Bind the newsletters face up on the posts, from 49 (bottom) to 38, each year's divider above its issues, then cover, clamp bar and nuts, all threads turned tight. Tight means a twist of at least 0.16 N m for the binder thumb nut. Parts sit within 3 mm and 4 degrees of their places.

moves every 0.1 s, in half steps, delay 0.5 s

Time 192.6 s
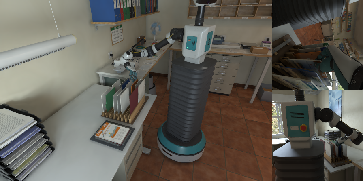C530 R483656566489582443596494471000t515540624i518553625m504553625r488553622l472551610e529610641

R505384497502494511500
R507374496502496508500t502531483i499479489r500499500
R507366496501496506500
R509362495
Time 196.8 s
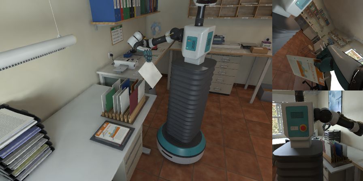C530 R519600540523587457576456451000t516542623i519556626m503552625r488549620l473554609e517593639

B551522517
B549521517
B547520516
B545519515
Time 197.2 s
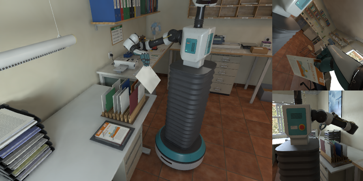C530 R513601518524587458578456454000t516542623i519556626m503552625r488549620l473554609e508593619

B541518513
B536516512
B530513510
B522509508
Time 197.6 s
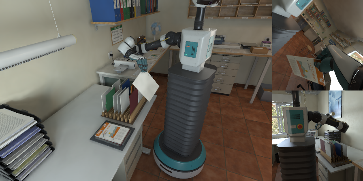C530 R507601491527587459580456458000t516542623i519556626m503552625r488549620l473554609e498592592

B515506505
B508503503
B504501501
B504499501
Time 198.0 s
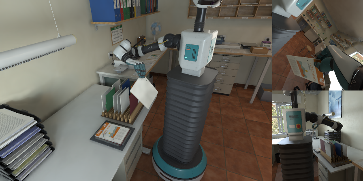C530 R504601469528588461581456461000t516542623i519556626m503552625r488549620l473554609e491592570

B508499502
B513499504
B518498506
B523498507
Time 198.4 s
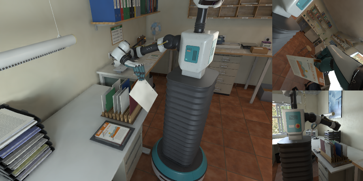C530 R503601463529587461582456462000t516542623i519556626m503552625r488549620l473554609e487591561

R499498494 B527498508
B530497509
B534496511
B537497512
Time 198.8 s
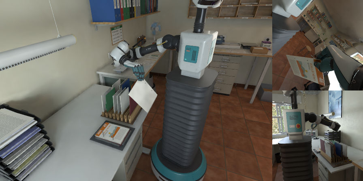C530 R501600460529587461582456463000t516542623i519556626m503552625r488549620l473554609e485592557

B541497513
B543496513
B546496514
B549496515
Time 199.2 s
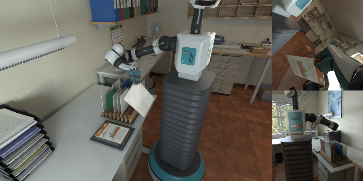C530 R494600448530587462583456465000t516542623i519556626m503552625r488549620l473554609e477592547

B550496516
B552495516
B553495517
B554495517
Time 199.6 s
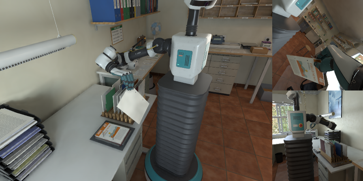C530 R485600431531587463584456468000t516542623i519556626m503552625r488549620l473554609e464592530

B554496517
B555496517
B554495517
B554495517
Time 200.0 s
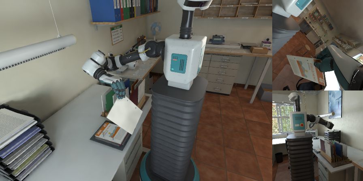C530 R475600410533587464586456472000t516542623i519556626m503552625r488549620l473554609e450592508

B553496516
B551496515
B550495515
B547496515
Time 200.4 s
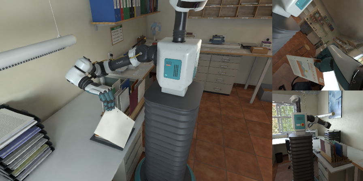C530 R465600387535587466587456476000t516542623i519556626m503552625r488549620l473554609e435592483

B546496515
B543496513
B540496512
B535497511
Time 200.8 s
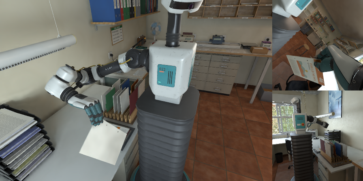C530 R456601364536587468588456480000t516542623i519556626m503552625r488549620l473554609e422592459

B532497510
B528498509
B525498508
B520498506
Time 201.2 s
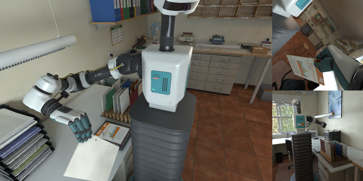C530 R449601344538587469589456484000t516542623i519556626m503552625r488549620l473554609e411592437

B516498505
B512499504
B509500504
hold
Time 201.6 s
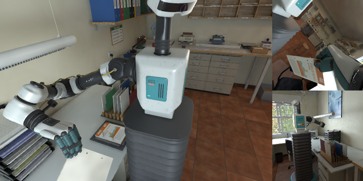C530 R446601330538587470589456487000t516542623i519556626m503552625r488549620l473554609e404592421

hold
hold
hold
hold
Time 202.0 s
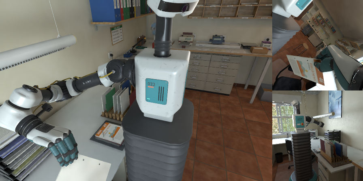C530 R445600324538588471589457488000t516542623i519556626m503552625r488549620l473554609e401592413

hold
R491510501505502501500
R484522509514504504500
R475540521526508508500
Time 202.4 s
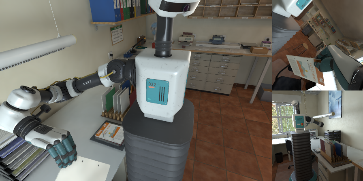C530 R445600323539587471589457488000t516542623i519556626m503552625r488549620l473554609e401592411

R467554531535510512500
R461566544546514515500
R456572551551516516500
R451572559555518519500
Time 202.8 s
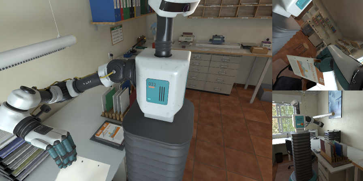C530 R444601324538588473589457486000t516542623i519556626m503552625r488549620l473554609e401593411

R450568562556518520500
R450562564554520521500
R452558568555520523500
R451550571555520526500
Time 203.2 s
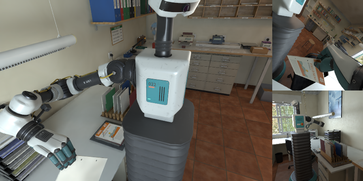C530 R438612332529595493591470470000t516542623i519556626m503552625r488549620l473554609e400591415

R453544570552518525500
R453538570551518528500
R456534570551520528500
R456528570552520530500
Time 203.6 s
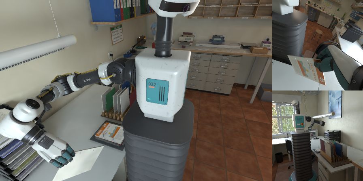C530 R428626346518595526588497452000t516542623i519556626m503552625r488549620l473554609e400587420

R455524569550520529500
R461526565546522524500
R468534563543526519500
R479546559541534511500
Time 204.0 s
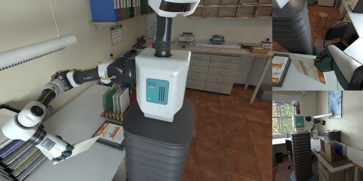C530 R419634363508582557578530445000t516542623i519556626m503552625r488548620l473554609e400582424

R488558554537540504500
R495568554533546497500
R500572556531550493500
R502572562532552495500
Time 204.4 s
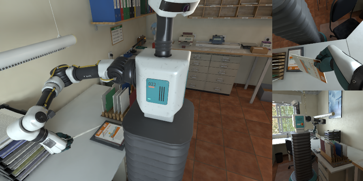C530 R412638378506560580562560450000t516541623i519555626m503551624r488548620l473554609e399577426

R505572567533552497500
R503568572534550499500
R505566579536550498500
R506562585537548499500
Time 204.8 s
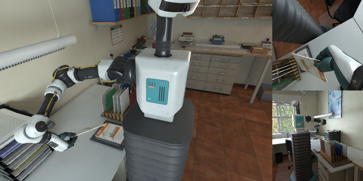C530 R412648391530540587547573451000t516541624i519555626m503551624r488548620l473554609e400579429

R506556589539546503500
R508552595540546504500
R508548600540546504500
R507542603541544506500
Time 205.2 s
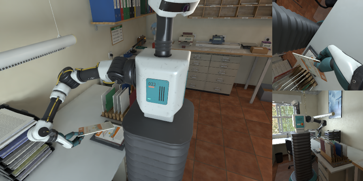C530 R415661405560519577532583454000t516541624i519555626m503551624r488548620l473554609e403584434

R508538604541542506500
R507532594536534506500
R507530579529528506500
R504526554519518505500
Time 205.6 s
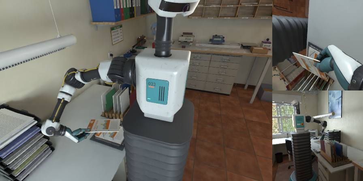C530 R418671423582503556518593469000t516541624i519555626m503551624r488548620l473554609e407588440

R502522531511510503500
R500516512
R498512501502502499500
R496508498502500499500
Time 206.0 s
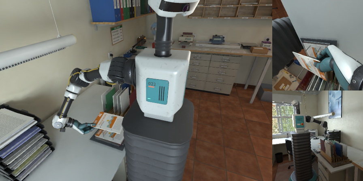C530 R420677441595495532509599490000t516541624i519555626m503551624r488548620l473554609e412590446

hold
hold
hold
hold
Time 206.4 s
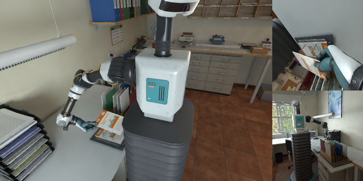C530 R421681447597495524506600497000t516541624i519555626m503551624r488548620l473554609e416593449

hold
hold
R495502499
R493504500
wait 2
R496502498
hold
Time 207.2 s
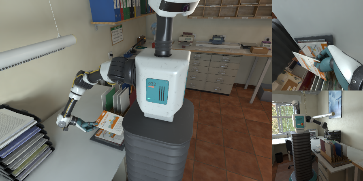C530 R421681447597495524506600497000t516541624i519555626m503551624r488548620l473554609e416595449

hold
R496502498499500498500
R496502498496500498500
R499504498495502499500
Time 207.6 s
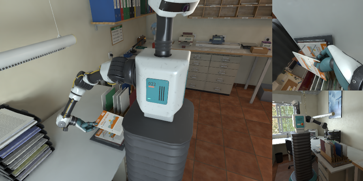C530 R421682447597495524506600497000t516541624i519555626m503551624r488548620l473554609e417596449

R499504498490502499500
R499504498487502498500
R496506498486502499500
R498506497486502499500
R498506497488502500500
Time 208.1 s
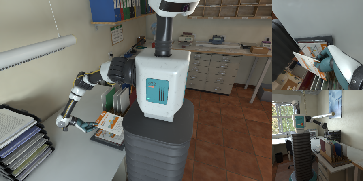C530 R421682447597495524507600496000t516541624i519555626m503551624r488548620l473554609e417596449

R499504498490502499500
R497504499
hold
hold
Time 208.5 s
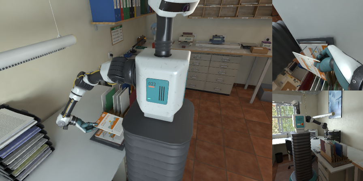C530 R421683446597497523506599487000t516541624i519555626m503551624r488548620l473554609e417597449

R497500499500500500500
hold
hold
R496502498
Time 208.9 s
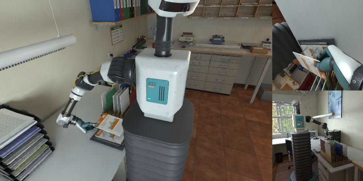C530 R421684446597498522506598481000t516541624i519555626m503551624r488548620l473554609e417597449

hold
hold
hold
R497502499
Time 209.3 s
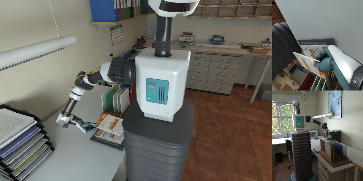C530 R421683446597499522506598481000t516541624i519555626m503551624r488548620l473554609e417596449

R497504499501502497500
R497508499
R498512501
R498516501
R497520499
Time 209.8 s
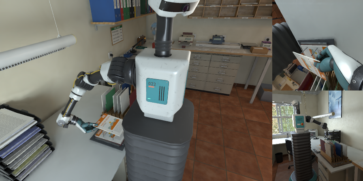C530 R421684446597498522506598481000t516541624i519555626m503551624r488548620l473554609e417597449

R497522499
R497522499
R497520499
R498518497
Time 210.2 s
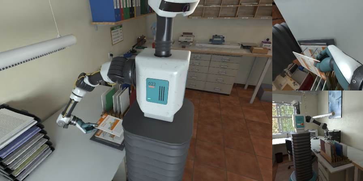C530 R421685446598498522506598481000t516541624i519555626m503551624r488548620l473554609e418599448

R499514498
R497510499
hold
hold
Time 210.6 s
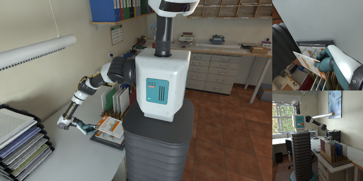C530 R421688447598498521507598481000t516541624i519555625m503551624r488548620l473554609e421604447

hold
R497504499
R495510499
R493516500501500502500
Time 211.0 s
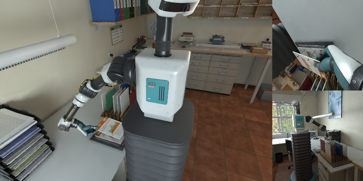C530 R421691446598498522507598481000t516541624i519555625m503551624r488548620l473554609e422608445

R492520498500500504500
R493522500502500508500
R492522498502500511500
R495518499501498513500
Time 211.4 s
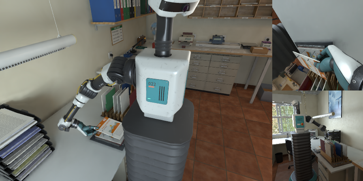C530 R421691446598498522507598481000t516541624i519555625m503551624r488548620l473554609e422608444

R497512499501498513500
R497508499502500511500
R497506499500502507500
hold
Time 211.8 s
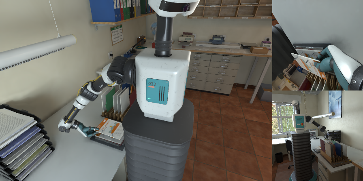C530 R421695446598500521504598481000t515541624i519554625m503551624r488549620l473554609e423611442

R498504497
R498504497500500500500
hold
hold
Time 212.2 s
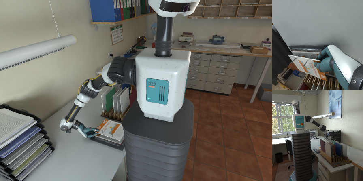C530 R421697446597508522496598482000t515540624i519554625m503551625r487550621l473554609e423608446

R496504498t499517493i500489496m501496498r500499500
R493504500t500501500i500499500m500499500r500499500
R489504502500500500500t500498500i500502500m500502500r500502500l500502500
R481502504499500503500t500497500i500505500m500505500r500504500l500505500
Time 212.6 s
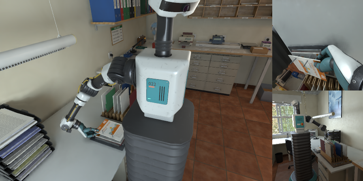C530 R421697446597510522494598482000t515540624i519554625m503551625r488549621l473554609e423606447

R471500510498500508500t499495499i500509500m500509500r499509500l500507500
R463498512497500511500t499495499i501506500m500511500r500509500l500506500
R458492511496496514500t499497500i502503500m501508500r500508500l499504501
R457486507492492514500m502504500
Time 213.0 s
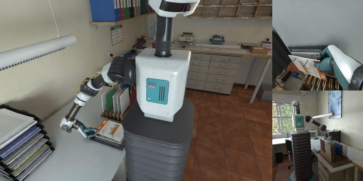C530 R420698446597511522493598482000t516539624i518554625m503551625r487549621l473554609e423607447

R464482491488482512500i501499500m501499500r500502501
R478482474483472507500i501499500l500501500
R496488449478458502500m500498500
R508492435473446497500
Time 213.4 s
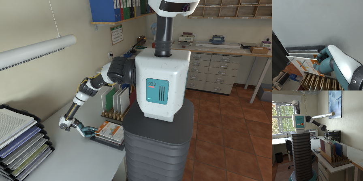C530 R416698448596516521488597481012t515533624i519561625m503560625r487558621l473561609e421605447

R518494424469440495500
R522492422467438496500
R523490421467440496500
R526486422466440497500
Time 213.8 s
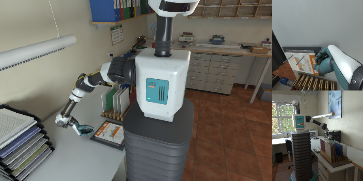C530 R410695447592525530483595472014t515532624i521561625m504562625r487562622l472563609e417598448

R531484419466438497500
R533480422466440497500
R535478421466440497500
R538474419463442496500
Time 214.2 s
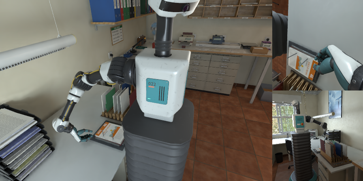C530 R412693435575533558500587450014t515532624i521561625m504562625r487562622l472564609e415595447

R538470415459444494500
R531468410458446492500
R520468400456450489500
R510466392452454486500
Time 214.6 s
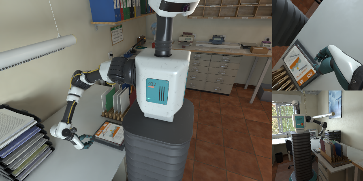C530 R417690420547547575526573437014t515532624i521561625m504562625r487562622l472564609e413593446

R500460386450456486500
R495456382447456485500
R495452382448456487500
R497448388448456487500
